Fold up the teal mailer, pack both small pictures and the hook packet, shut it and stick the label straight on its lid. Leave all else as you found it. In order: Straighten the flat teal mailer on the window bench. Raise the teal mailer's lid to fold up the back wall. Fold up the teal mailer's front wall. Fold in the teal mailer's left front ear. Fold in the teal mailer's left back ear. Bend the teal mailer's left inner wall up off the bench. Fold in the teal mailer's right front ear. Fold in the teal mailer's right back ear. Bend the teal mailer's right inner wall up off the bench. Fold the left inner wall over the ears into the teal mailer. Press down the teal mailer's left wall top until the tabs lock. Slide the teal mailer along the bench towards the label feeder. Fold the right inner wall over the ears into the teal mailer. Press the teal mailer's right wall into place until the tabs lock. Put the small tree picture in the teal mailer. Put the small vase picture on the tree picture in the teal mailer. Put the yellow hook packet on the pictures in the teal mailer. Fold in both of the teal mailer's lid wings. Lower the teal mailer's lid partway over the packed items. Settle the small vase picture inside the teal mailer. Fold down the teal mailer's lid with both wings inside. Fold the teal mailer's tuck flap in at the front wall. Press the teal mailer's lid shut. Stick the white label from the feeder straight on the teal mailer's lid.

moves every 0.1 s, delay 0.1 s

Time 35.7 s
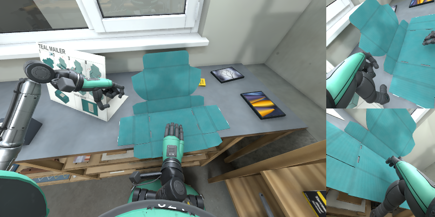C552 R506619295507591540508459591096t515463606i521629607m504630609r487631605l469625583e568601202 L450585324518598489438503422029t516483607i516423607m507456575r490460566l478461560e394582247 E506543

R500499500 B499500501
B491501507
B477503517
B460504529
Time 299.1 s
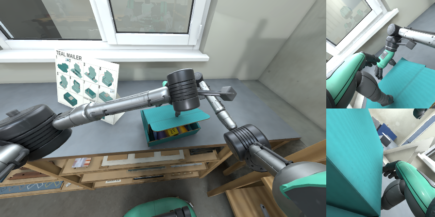C546 R508606359466594495410466474080t515499624i521593626m504594625r487595622l473596607e569579293 L516571329502597525496525403096t515506623i521394624m504394625r488393622l472396602e432554283 E488536

R500499500 L495501513
L496501510t501503500
L497501508
L498501507
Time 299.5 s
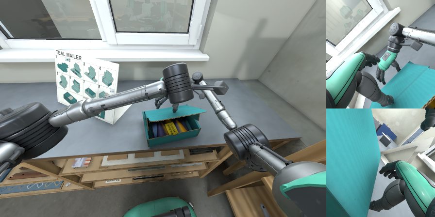C546 R508606359466594496410466474080t515499624i521593626m504594625r487595622l473596607e569579293 L515571334501597525496525403096t516507623i521394624m504394625r488393622l472396602e431552284 E488536

L498501507
L498502506
L498502507
L498502507t499499500
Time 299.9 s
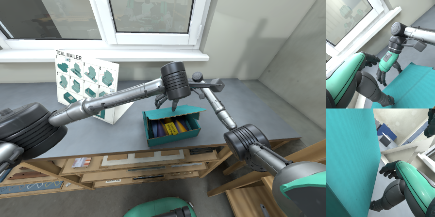C546 R508606359466594496410466474080t515499624i521593626m504594625r487595622l473596607e569579293 L514571337501597525496525403096t516509623i521394624m504394625r488393622l472396602e430553283 E488536

L498501506
L498501503
L499500501
hold
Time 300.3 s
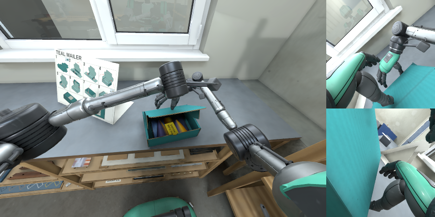C546 R508606359466594496410466474080t515499624i521593626m504594625r487595622l473596607e569579293 L513572339502597525496525403096t516507623i521394624m504394625r488393622l472396602e430553283 E488536

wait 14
Lt500501500
hold
hold
hold
hold
hold
hold
Lt501501499
hold
hold
hold
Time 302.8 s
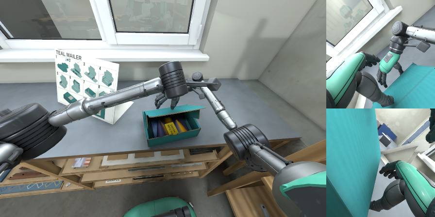C546 R508606359466594496410466474080t515499624i521593626m504594625r487595622l473596607e569579293 L513572339502597525496525403096t516508622i521394624m504394625r488393622l472396602e430553283 E488536

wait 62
Lt501501500
hold
hold
hold
hold
L501506498500503500500
L502513496500506500500
L502517494500505500500
L501514495
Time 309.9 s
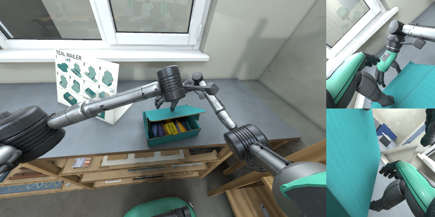C546 R508606359466594496410466474080t515499624i521593626m504594625r487595622l473596607e569579293 L514575338503597525491525404096t517507623i521394624m504394625r488393622l472396602e429554283 E488536

L499499502
L497482511e500488503
L497471516500501500500
L497470517498503501500
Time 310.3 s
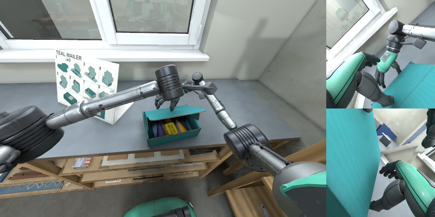C546 R508606359466594496410466474080t515499624i521593626m504594625r487595622l473596607e569579293 L513573340503597525491525404096t517508623i521394624m504394625r488393622l472396602e428554282 E488536

L498471517497504501500t499501500
L498470517497505500500t499502501
L499469513498505500500t498504501
L500469508499506500500
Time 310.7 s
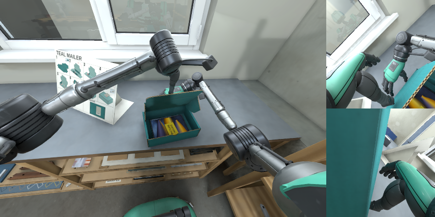C546 R508606359466594496410466474080t515499624i521593626m504594625r487595622l473596607e568579293 L512561347503598520485520403096t516510623i521394624m504394625r488393622l472396602e430547284 E488536

L501479503
hold
L500499500
hold
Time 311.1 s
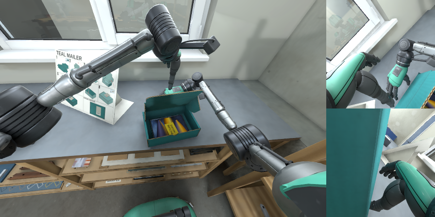C546 R508606359466594496410466474080t515499624i521593626m504594625r487595622l473596607e568579293 L512555348504598520480520404096t515512623i521394624m504394625r488393622l472396602e431543286 E488536

L501497497500501500500
L505486482499505501500e498491501
L508475465497510502500
L508475452497512506500
L507482447498513511500e498478501
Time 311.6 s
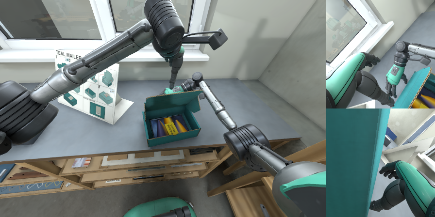C546 R508606359466594495410466474080t515499624i521593626m504594625r487595622l473596607e569579293 L514549341504598518474518405096t515512623i521394624m504394625r488393622l472396602e430540285 E488536

L505491445499513514500e494464499
L504496445499512516500e494455497
L505501444499512516500e500456496
L509505445499513515500e506458495
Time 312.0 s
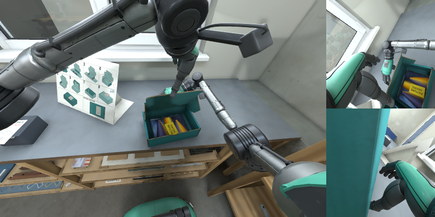C546 R508606359466594496410466474080t515499624i521593626m504594625r487595622l473596607e569579293 L516545320490598517455511411096t515512623i521394624m504394625r488393622l472396602e428528285 E488536

L517514449501513513500e516471498
L524522454503513510500e524486502
L527532463504514507500e525501505
L523536474504515506500e519507505
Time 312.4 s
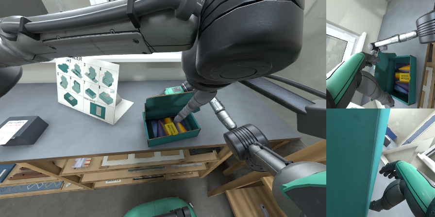C546 R508606360466594496410466473080t515499624i521593626m504594625r487595622l473596607e568579293 L521550300475594522439503421096t515512623i521394624m504394625r488393622l472396602e434516285 E488536

L510539493505517504500e500514503
L497541510505519503500e480518500
L487542523505519503500e467526498
L484543527505519503500e463529495
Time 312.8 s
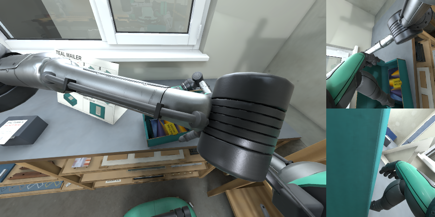C546 R508606359465594496410466474080t515499624i521593626m504594625r487595622l473596607e568579293 L526566295476591535422503438096t515512623i521394624m504394625r488393622l472396602e435521286 E488536

L483544528505519502500e462528492
L483543529505518502500e466522490
L484544532506514502500e474520491
L486543535506510502500
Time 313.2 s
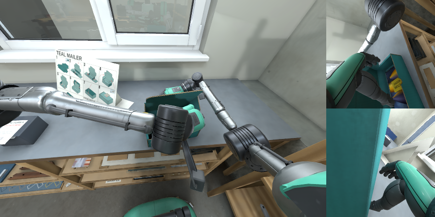C546 R508606359466594495410466474080t515499624i521593626m504594625r487595622l473596607e568579293 L520583307483587546408503461096t515512623i521394624m504394625r488393622l472396602e421531283 E488536

L488542537505506502500
L490539536505504502500
L493528524
L497516510
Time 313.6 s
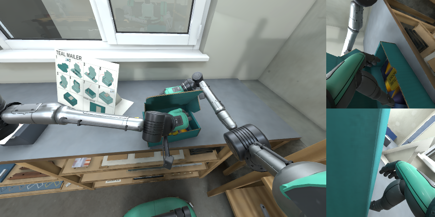C546 R508606359466594496410466474080t515499624i521593626m504594625r487595622l473596607e569579293 L515600322486583554404502471096t515512623i521394624m504394625r488393622l472396602e416539281 E488536

L499509503
L500507501
hold
L500501500
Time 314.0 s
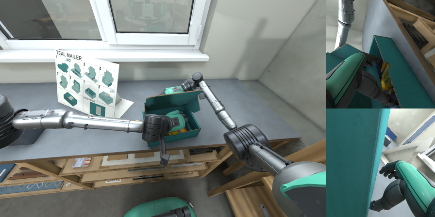C546 R508606359466594496410466474080t515499624i521593626m504594625r487595622l473596607e569579293 L514606325486582555404502472096t515512623i521394624m504394625r488393622l472396602e416543281 E488536

hold
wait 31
L500502500
L500505500501500499500
L500507500
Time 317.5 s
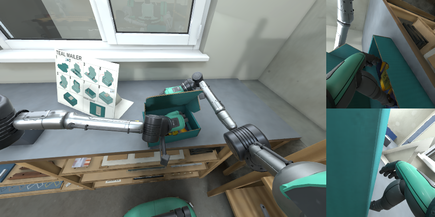C546 R508606359466594496410466474080t515499624i521593626m504594625r487595622l473596607e569579293 L514606325486582555404503472096t515512623i521394624m504394625r488393622l472396602e416543281 E488536

L499506500
hold
L500501500
hold
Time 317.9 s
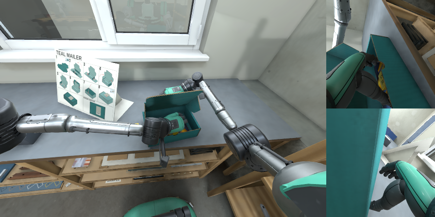C546 R508606359466594496410466474080t515499624i521593626m504594625r487595622l473596607e569579293 L514609325487582556404504472096t515512623i521394624m504394625r488393622l472396602e416545280 E488536

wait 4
L500501500
L500502500
hold
hold
